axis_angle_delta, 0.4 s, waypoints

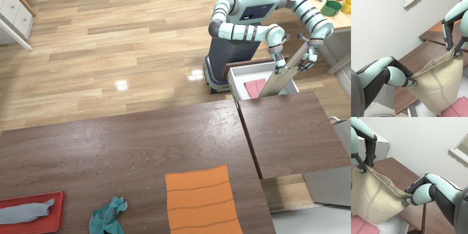R 664 -59 992, 13 26 -96, 99 1 13, 0, tips 12 31 106, 22 39 104, 4 42 106. L 664 65 992, 13 -26 -96, -99 0 -13, 0, tips 12 -32 106, 16 -45 106, 3 -42 107. Base. Camera 1172 -670 1756, -39 2 -92, 14 99 -4

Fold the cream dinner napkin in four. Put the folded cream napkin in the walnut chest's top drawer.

right position: -3.0 0.0 -1.1; rotation: -0.01 1.00 0.00 5.1; thumb: 0.2 2.0 -0.7; index: -0.5 -0.9 -0.4; middle: 0.0 -0.7 -0.3
left position: -3.0 0.0 -1.2; rotation: 0.04 1.00 -0.01 4.6; thumb: 0.2 -1.9 -0.7; index: 0.0 1.1 -0.4; middle: 0.1 0.8 -0.4
base: 0.0 0.0 0.0
